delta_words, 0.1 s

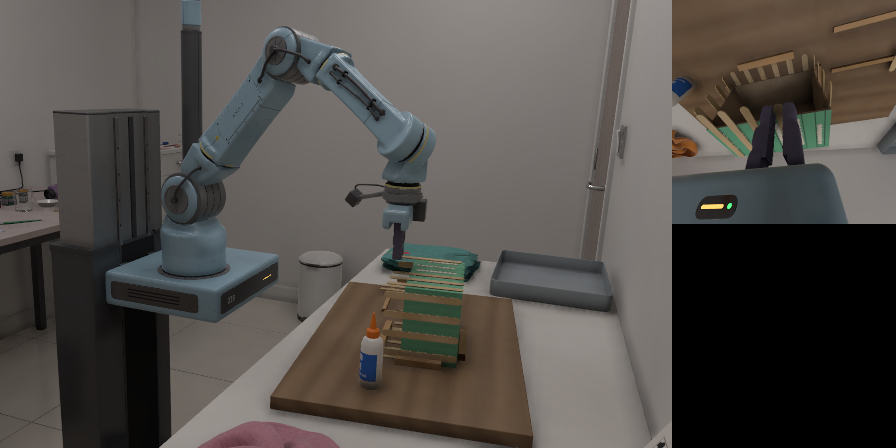R 122 277 1054, -1 100 0, 23 0 97, 10. Base. Camera 451, 1 22 98, 100 -4 0

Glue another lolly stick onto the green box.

R right 3 down 2 near 15 tipaway 0 close 10 B500500500
